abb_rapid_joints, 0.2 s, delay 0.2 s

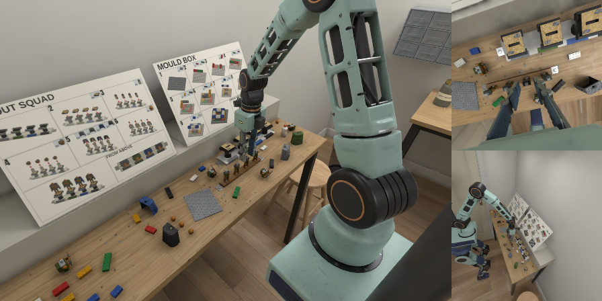R joints 17 28 1 114 0 38 -22, 452 -124 78, 0 1 -100, 10 -100 -1, 36. Torso joints 385. Base. Camera -35 394 635, 60 -51 -61, -64 -77 1
MoveAbsJ [17.2,27.9,0.8,114.0,-0.1,38.3,-22.0], vmax, fine, tool0;
g_MoveTo 35.6;
Set_torso [385.1];
Set_base [0.0,0.0,0.0];

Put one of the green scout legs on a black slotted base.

MoveAbsJ [17.2,30.2,0.8,114.5,-0.1,35.4,-22.0], vmax, fine, tool0;
Set_base [-0.1,0.0,0.0];
